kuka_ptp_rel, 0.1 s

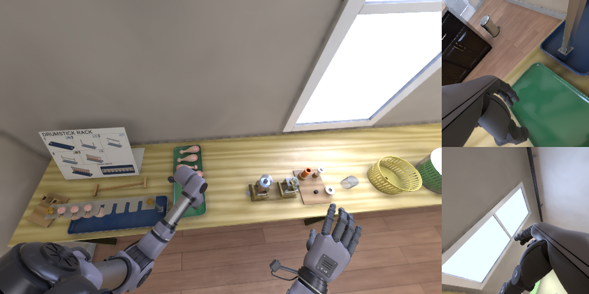R joints -25 3 138 164 14 -164, 447 -165 414, 89 -5 -45, 45 1 89, 96, tips 15 -12 123, 26 105 124, 5 106 125, -16 106 122, -40 102 103. L joints -4 3 100 14 -102 -144, 357 288 85, 42 17 -89, 72 54 44, 51, tips 15 -14 124, 23 -80 126, 5 -80 125, -11 -40 66, -27 -38 59. Torso joints 678. Base. Camera 218 38 938, 45 30 -84, 55 -83 0

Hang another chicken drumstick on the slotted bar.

R: PTP_REL {A1 -0.08, A2 -0.02, A3 0.03, A4 -0.01, A5 -0.03, A6 -0.01}
L: PTP_REL {A1 -0.07, A2 0.01, A3 0.05, A4 0.01, A5 0.00, A6 0.00}
L: GRIP(51.5)
SET_base({forward 27.9, left 0.5, turn_left 1.63})
